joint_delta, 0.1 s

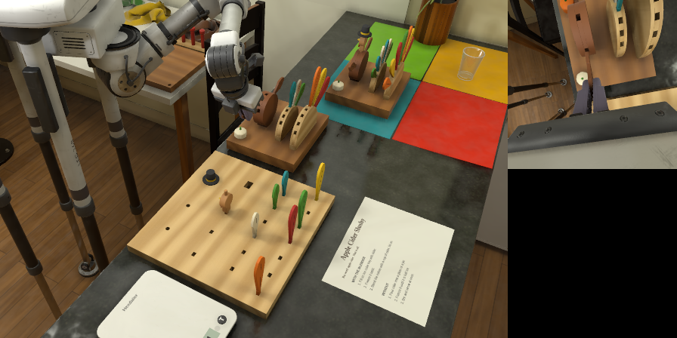R joints -40 118 76 125 70 108 -153, 585 -95 131, 17 41 -90, 92 -39 0, 5. Torso joints 688. Base. Camera 691 -1056 844, -6 73 -68, 99 10 2

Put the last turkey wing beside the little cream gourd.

R499499502501502498500495 B500500500
